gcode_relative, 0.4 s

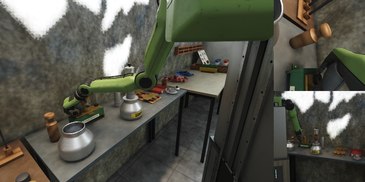R 576 -357 99, 13 -49 -86, 97 24 1, 23, tips 16 20 124, 15 72 125, 6 44 69, -10 42 60. Base. Camera 170 320 480, 8 -94 -34, -100 -7 -2

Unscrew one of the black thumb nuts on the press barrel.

G91 G1 X1.1 Y-0.6 Z0.7 A9.6 B2.7 C-12.8 S22.3
M100 (thumb) -0.6 0.9 -0.7
M100 (index) 0.0 1.1 0.2
M100 (middle) 0.0 -0.4 2.9
M100 (ring) 0.1 -1.9 5.3
